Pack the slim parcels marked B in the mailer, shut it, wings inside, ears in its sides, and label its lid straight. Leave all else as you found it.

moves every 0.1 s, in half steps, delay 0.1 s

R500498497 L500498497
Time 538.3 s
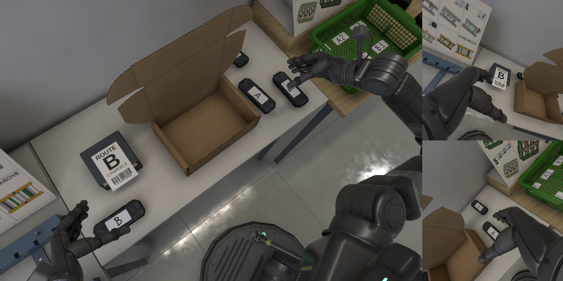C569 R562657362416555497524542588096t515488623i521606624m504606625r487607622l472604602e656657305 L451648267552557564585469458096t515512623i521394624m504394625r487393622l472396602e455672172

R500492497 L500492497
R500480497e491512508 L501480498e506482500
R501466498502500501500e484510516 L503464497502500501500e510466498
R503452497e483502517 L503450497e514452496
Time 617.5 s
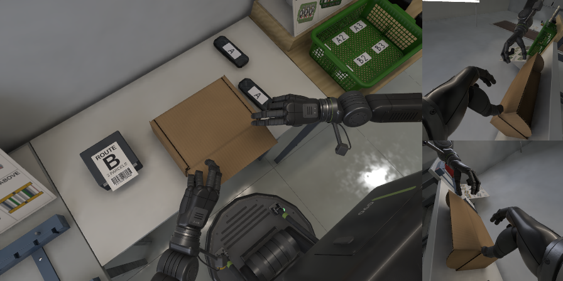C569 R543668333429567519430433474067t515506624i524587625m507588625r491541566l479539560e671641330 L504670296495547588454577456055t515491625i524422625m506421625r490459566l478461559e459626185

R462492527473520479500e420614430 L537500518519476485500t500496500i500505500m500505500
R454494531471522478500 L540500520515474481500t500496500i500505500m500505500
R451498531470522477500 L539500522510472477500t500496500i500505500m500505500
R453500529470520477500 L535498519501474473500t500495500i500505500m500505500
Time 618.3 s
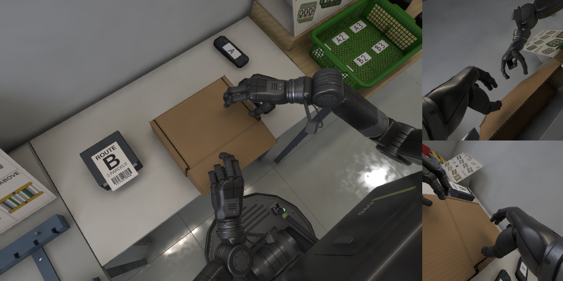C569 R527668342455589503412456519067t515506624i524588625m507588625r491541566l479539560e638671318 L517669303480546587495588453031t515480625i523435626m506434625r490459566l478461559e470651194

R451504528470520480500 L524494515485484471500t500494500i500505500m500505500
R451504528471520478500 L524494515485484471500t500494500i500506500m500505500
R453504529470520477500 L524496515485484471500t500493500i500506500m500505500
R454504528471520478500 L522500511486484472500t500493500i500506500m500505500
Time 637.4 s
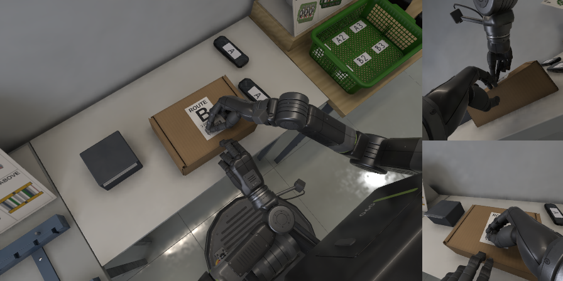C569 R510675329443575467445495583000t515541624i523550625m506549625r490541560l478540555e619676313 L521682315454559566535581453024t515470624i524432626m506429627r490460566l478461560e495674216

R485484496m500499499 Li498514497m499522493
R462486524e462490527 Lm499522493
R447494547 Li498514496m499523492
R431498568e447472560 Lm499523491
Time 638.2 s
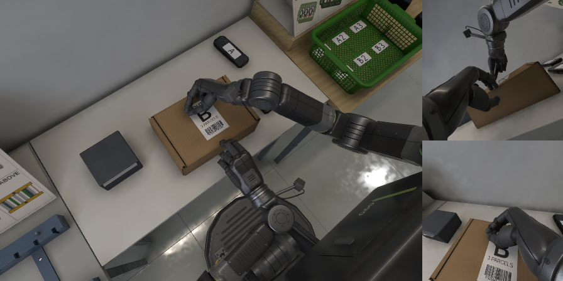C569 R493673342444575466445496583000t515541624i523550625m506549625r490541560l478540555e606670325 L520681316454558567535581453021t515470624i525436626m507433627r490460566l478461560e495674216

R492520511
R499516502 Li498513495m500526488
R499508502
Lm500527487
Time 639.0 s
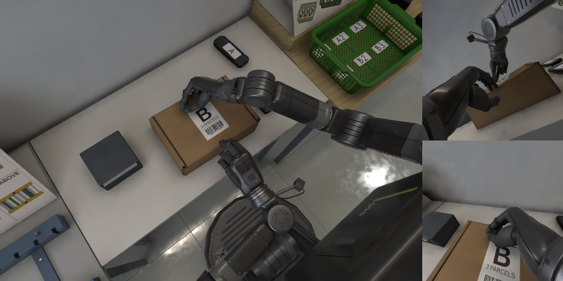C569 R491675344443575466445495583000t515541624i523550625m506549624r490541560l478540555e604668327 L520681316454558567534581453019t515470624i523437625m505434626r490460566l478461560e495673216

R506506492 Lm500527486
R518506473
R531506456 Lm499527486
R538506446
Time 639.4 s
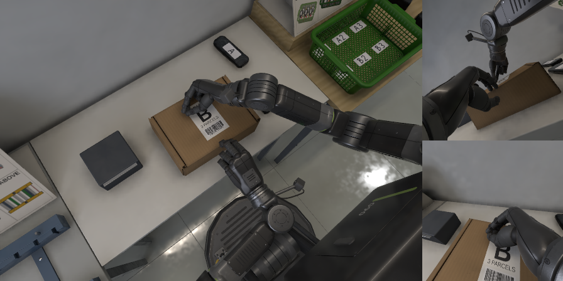C569 R493675341443575466445495583000t515541624i523550625m506550625r490541560l478540555e606669326 L520681316454558567535581453019t515470624i524438625m506435626r490460566l478461560e495673216

R541506443 Li498511496
R541506443
R538504446 Li497511496
R536504449
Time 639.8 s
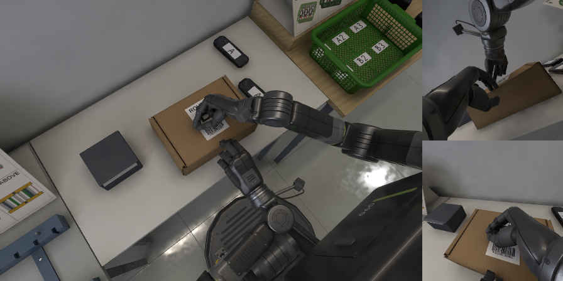C569 R501675330443575467445495583000t515541624i523550625m506550625r490541560l478540555e613673319 L520681316453558567535581453019t515470624i525438625m507435626r490460566l478461560e495673216

R532502464 Lm497527486
R530498490 Li498510497
R527494511 Lm497527486
R525490519
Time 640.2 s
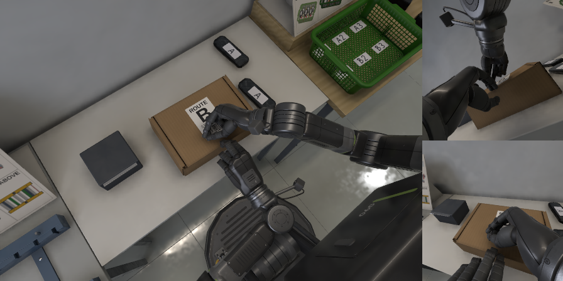C569 R507675325443575467445495583000t515541624i523550625m506550625r490541560l478540555e618675315 L520681316453558567535581454018t515470624i523438625m509436625r490460566l478461560e495673216

R521490521e521490521 L500534503490500497500
R515492529 Li499509498
R500492543 Li499508498
R483496562 Li500508498
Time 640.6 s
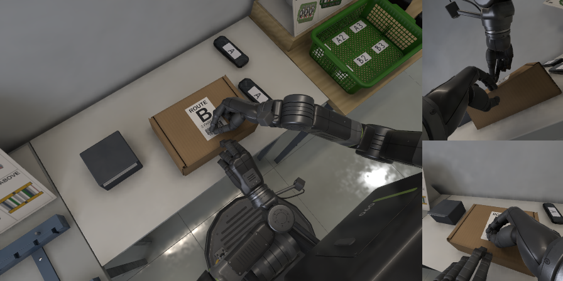C569 R512673329443575466445496583000t515541624i523550625m506550625r490541560l478540555e623674319 L520681316453558567535581454018t515470624i522438625m508435625r490460566l478461560e495674216

R467498580
R457500593
R459500587 Li500507498
R468504571 Lm497526487
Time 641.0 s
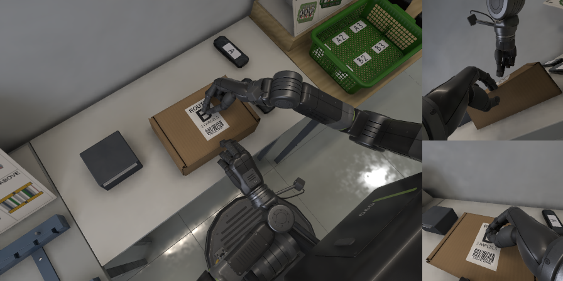C569 R505672344444575466445496583000t515541624i523550625m506550625r490541560l478540555e618670327 L520681316453558567535581454018t515470624i523438625m508435625r490460566l478461560e495674216

R479510547
R490518523 Li500506498
R498520506
hold
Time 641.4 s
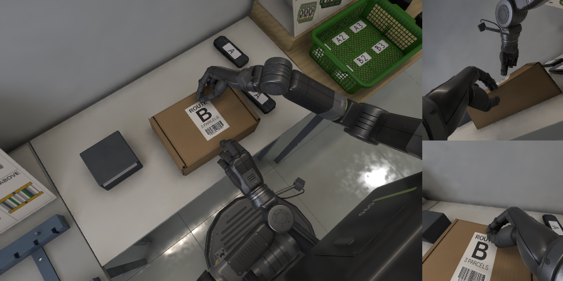C569 R502674352444575466445496583000t515541624i523550625m506550625r490541560l478540555e614667331 L520681316453558567535581454018t515470624i523438625m508435625r490460566l478461560e495674216

R506506492 Li501506499
R518506476
R527506461 Li500505499
R535506451
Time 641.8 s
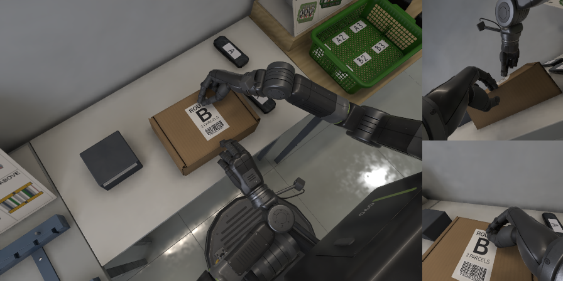C569 R504675349443575467445495583000t515541624i523550625m506550625r490541560l478540555e616668329 L520681316453558567535581454019t515470624i524438625m508435625r490460566l478461560e495674216

R536506449
R536506449
R537506448e538510476
R537504448e538508476
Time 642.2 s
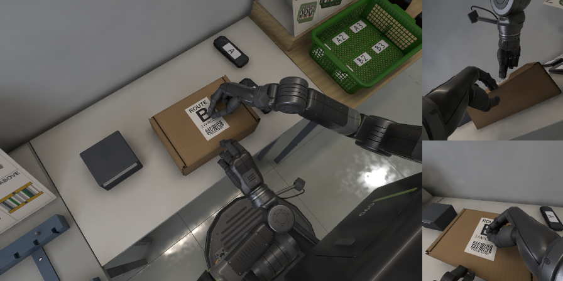C569 R511675339443575467445495583000t515541624i523550625m506550625r490541560l478540555e623671324 L520681316453558567535581454019t515470624i524438625m508435625r490460566l478461560e495674216

R530500457 Li500504498
R519492472 Li500504499
R519480495t501500500i500502500m500502500r500500501 L503530492
R532470517t500485502i503517503m501517503r500500502l501500502 L514522478i499504499
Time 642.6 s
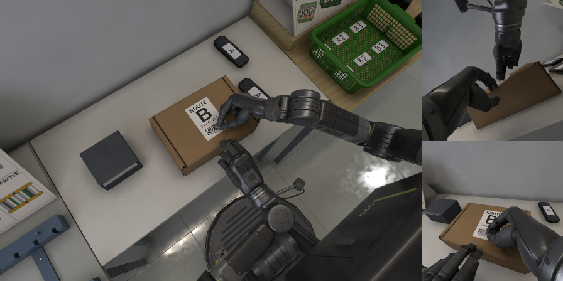C569 R517674332443575467445495583000t515541624i524550625m506550625r490541560l478540555e629673320 L520681316453558567535581454019t515470624i524438625m507435625r490460566l478461560e495674216

R551462542t500469502i501530502m501532502r500498503l500500503 L508512463490504497500t500506500i500497499m497520489
R569452558t500467500i501532500m500532500r500498504 L485500454492510497500t500512500i501488500m496513492e458476456
R580448566i498523498m500524498r500499503l500500502 L450486447494516498500t500516500i500480501m497495499e422450438
R583444566m499511498 L429464441498522499500t500517500i499479500m499468508e397422424
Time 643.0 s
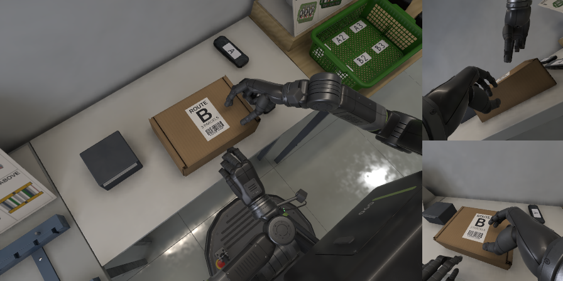C569 R528666340443575467445496583057t515510625i525582627m507583626r490539564l478540558e637668325 L520681308457561566533579449023t515478624i525430625m504450617r490460566l478461560e493673211

R584444564r500501501 L417460434498524499500t500515500i499484500m501469508
R580444563 L411460435500526500500m502475504
R572450557l500499501 L411458435500526500500m503487501
R558460546 L411458435500526500500
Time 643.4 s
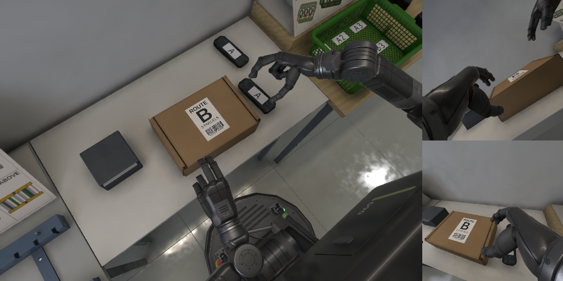C569 R544655353443575467445496583070t515505624i524589626m506590625r490540566l478540559e653656333 L504674296469562572524579443067t515495624i524411625m505414626r490460566l478461560e472654194

R535476529 L413460436500526500500
R515490514l501500500 L413462439500524500500
L424468448500522500500
L440476457500518500500
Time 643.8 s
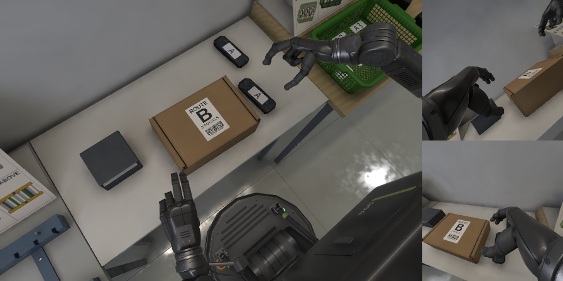C569 R551650358443575466445496583070t515504624i524589626m506590625r490540566l479539560e661648335 L488666283482562576514579440070t515496624i524411625m506411625r490460566l478461560e462622176

L462484474500512500500
R500500503 L481492488
hold
hold
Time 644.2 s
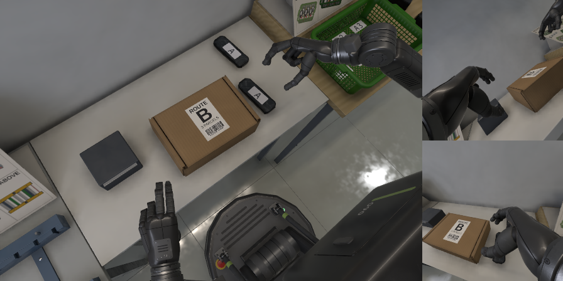C569 R551650358443575466445496583070t515504624i524589626m506590625r490540566l479539559e661648335 L482663278487562578510579439070t515496624i524411625m506411625r490460566l478461560e462606170

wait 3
R499502502 L499500504
R498504503
L499500504
hold
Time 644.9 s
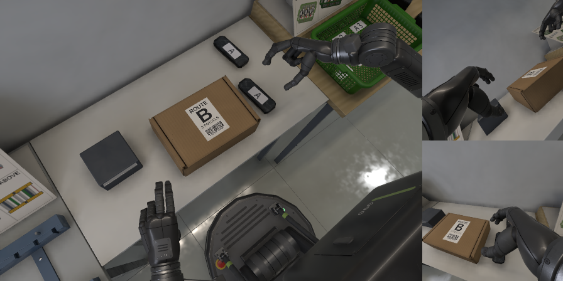C569 R551651358444575466445496583070t515504624i524589626m506590625r490540566l479539559e661648335 L482663279487562578510579439070t515496624i524411625m506411625r490460566l478461560e462607170

hold
hold
hold
hold
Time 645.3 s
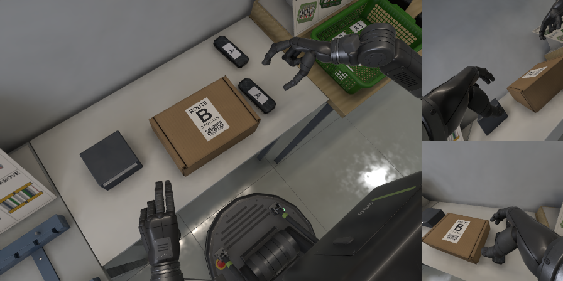C569 R550651358443575466445496583070t515504624i524589626m506590625r490540566l479539559e661648335 L482663279487562578510579439070t515496624i524411625m506411625r490460566l478461560e462607170

hold
hold
hold
hold
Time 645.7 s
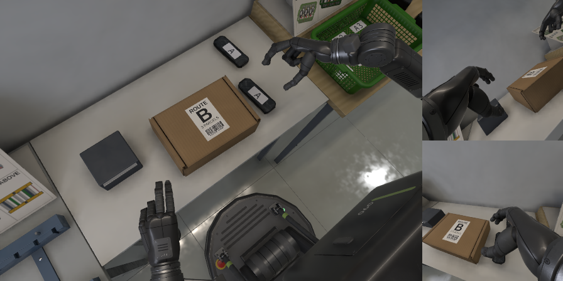C569 R550651358443575466445496583070t515504624i524589626m506590625r490540566l479539559e661648334 L482663279487562578510579439070t515496624i524411625m506411625r490460566l478461560e462607170

done
